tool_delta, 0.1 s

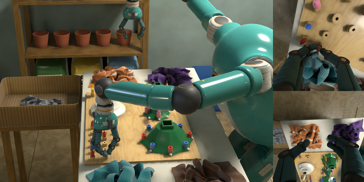R -13 750 1994, 0 100 0, 99 0 10, 47, tips 0 -32 145, 12 32 147, -12 31 147. L -100 910 1262, 0 98 -19, 86 10 49, 4, tips 0 12 146, 12 -11 147, -12 -6 146. Base. Camera 1714, 0 47 88, 100 -1 0

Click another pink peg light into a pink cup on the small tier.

R500500500500500500501t500500500i500500500m500500500 L498500490500500500496t500490495i500509495m500506496 B500500500
